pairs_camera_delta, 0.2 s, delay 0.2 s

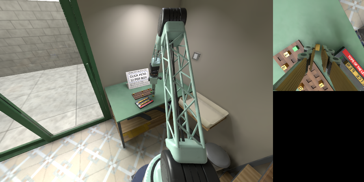R 212 21 1132, 9 80 59, -25 59 -77, 19. Base. Camera 804, 0 -77 -64

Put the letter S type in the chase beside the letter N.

position x=-10 y=-4 z=+1 rotation rx=-9.2 ry=+18.0 rz=-21.6 | base forward=+0 left=+0 turn_left=+0.0
